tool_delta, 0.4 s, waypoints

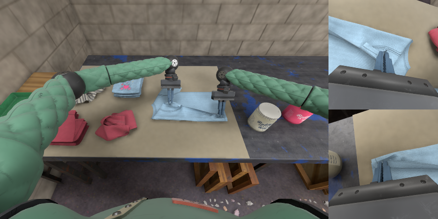R 320 655 487, -1 79 -62, -100 0 1, 3. L 34 634 560, -1 78 -62, -100 0 1, 4. Base. Head 0 52. Camera 1518, 0 79 61, 100 0 0

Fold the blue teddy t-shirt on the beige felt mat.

R520500497500494500502 L549500489500494500501 B500500500
